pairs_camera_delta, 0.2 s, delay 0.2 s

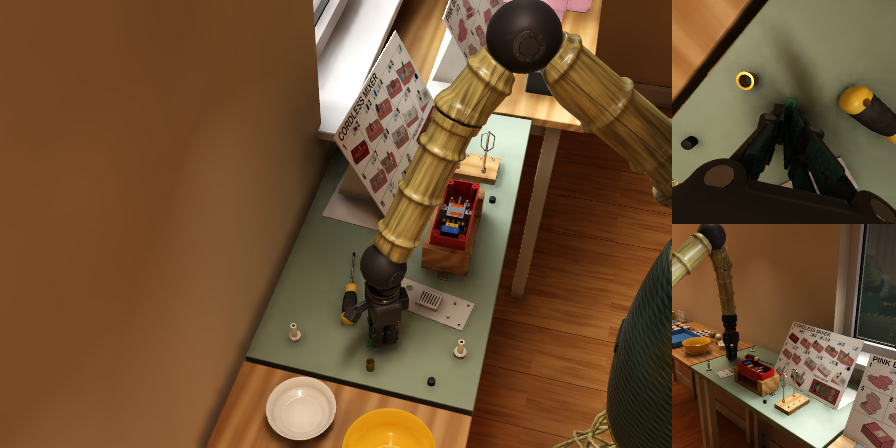R 97 229 1628, 4 66 75, -24 -72 65, 11. Base. Camera 1393, -4 -67 -74

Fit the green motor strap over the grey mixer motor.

position x=+19 y=-67 z=-26 rotation rx=+0.2 ry=+3.3 rz=+3.9 grip=-4 | base forward=+0 left=+0 turn_left=+0.0
